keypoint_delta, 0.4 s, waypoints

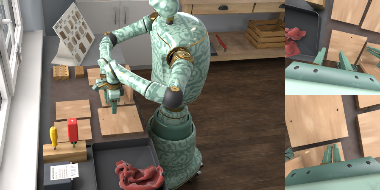R -122 1154 1489, 7 94 -34, -97 -1 -22, 6. L -78 1021 1268, 0 100 0, -18 0 98, 44. Base. Camera 1215, 3 59 80, 100 -6 0

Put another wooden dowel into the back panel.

R499503499513499504489499498 L500500500 B500500500
